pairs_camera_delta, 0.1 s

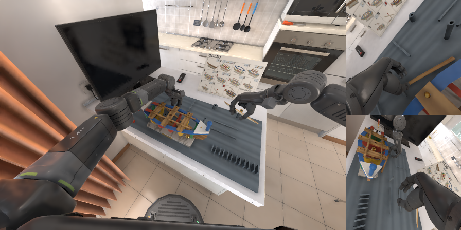R 287 -2 509, 0 68 73, -51 -63 59, 24, tips 15 27 124, 24 66 125, 6 66 125, -10 40 66, -22 39 60. L 13 -42 763, -17 80 58, -67 33 -66, 19, tips 15 -30 124, 24 -64 125, 6 -63 125, -10 -40 66, -22 -39 60. Base. Head 3 47. Camera 1487, 0 -68 -73

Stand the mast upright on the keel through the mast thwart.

R: position x=+0 y=+0 z=+0 grip=-1 thumb thumb_x=+0 thumb_y=+0 thumb_z=+0 index index_x=+0 index_y=+0 index_z=+0 middle middle_x=+0 middle_y=+0 middle_z=+0 ring ring_x=+0 ring_y=+0 ring_z=+0 little little_x=+0 little_y=+0 little_z=+0 | L: position x=-4 y=+17 z=+11 rotation rx=+0.0 ry=+0.1 rz=-0.2 grip=-1 thumb thumb_x=+0 thumb_y=+0 thumb_z=+0 index index_x=+0 index_y=+0 index_z=+0 middle middle_x=+0 middle_y=+0 middle_z=-1 ring ring_x=+0 ring_y=+0 ring_z=+0 little little_x=+1 little_y=+0 little_z=+0 | base forward=+0 left=+0 turn_left=+0.0 | head pan=-0.1 tilt=-0.1
